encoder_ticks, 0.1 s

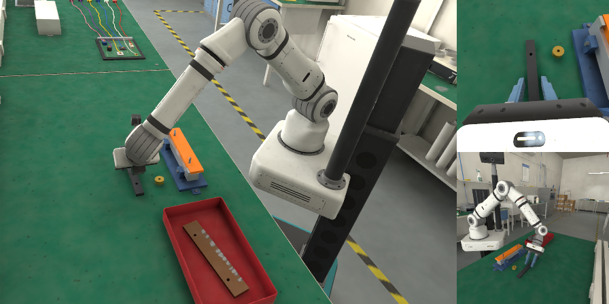R joints -60 45 95 -46 57 -48, 451 414 20, 47 -39 -79, -65 -76 -1, 34. Torso joints 411. Base. Camera -50 1059 689, 26 -77 -59, -89 -42 15
1361,2563,3129,1526,2700,1507,34,411,0,0,2048

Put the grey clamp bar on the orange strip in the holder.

1361,2563,3129,1525,2700,1508,0,411,0,0,2048
